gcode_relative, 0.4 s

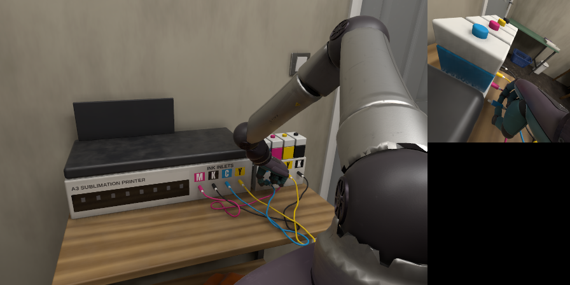R 571 -281 839, 18 -4 -98, -21 -98 0, 0, tips 18 36 106, 19 55 107, 7 45 63, -10 43 56, -22 42 51. Base. Camera -62 277 1296, 82 -45 -35, -48 -88 2

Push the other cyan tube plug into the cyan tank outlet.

G91 G1 X13.9 Y-1.9 Z0.0 A0.0 B0.2 C-0.3 S0.0
